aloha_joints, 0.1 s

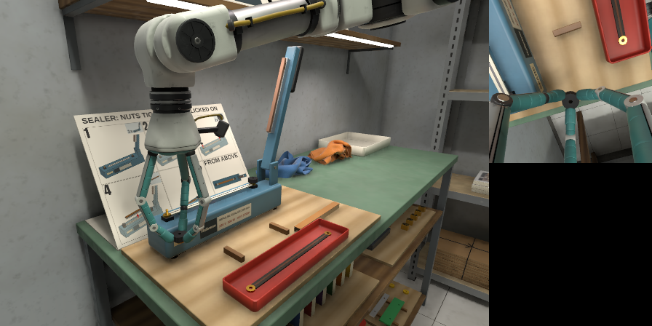R joints 92 29 -106 102 88 -75 -55, 570 -61 92, 0 0 -100, -62 78 0, 18, tips 0 -15 198, 13 8 199, -14 8 200. Torso joints 411. Camera 198 204 342, 63 -73 -28, -76 -65 0
[1.607, 0.501, -1.849, 1.785, 1.531, -1.307, -0.958, 0.10, 0.000, -0.015, 0.198, 0.013, 0.008, 0.199, -0.014, 0.008, 0.200, 0.411]

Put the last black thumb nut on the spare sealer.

[1.625, 0.491, -1.839, 1.729, 1.559, -1.327, -1.533, 0.02, 0.000, -0.004, 0.195, -0.003, 0.001, 0.193, 0.003, -0.002, 0.193, 0.410]
